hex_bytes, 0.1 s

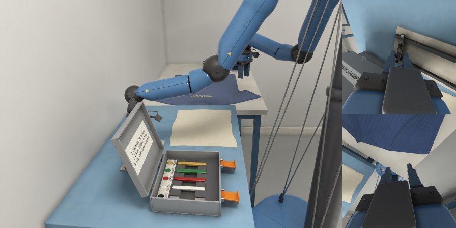R 393 447 1493, 0 100 0, 77 0 64, 45. L -163 528 839, 0 88 -48, 19 47 86, 23. Base. Camera 579, -3 41 91, 100 7 0

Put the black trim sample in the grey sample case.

8008008008008008008658087FE821800800800C0F800800800
